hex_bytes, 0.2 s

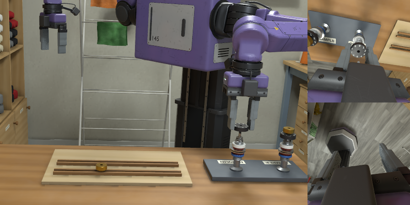R -349 201 1490, 0 100 0, -74 0 68, 94. L 224 288 958, 0 100 0, -100 0 -7, 37. Base. Camera 420, 1 25 97, 100 -5 0

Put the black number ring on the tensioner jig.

8008008008008008000008037FE874800800800FFF800800800
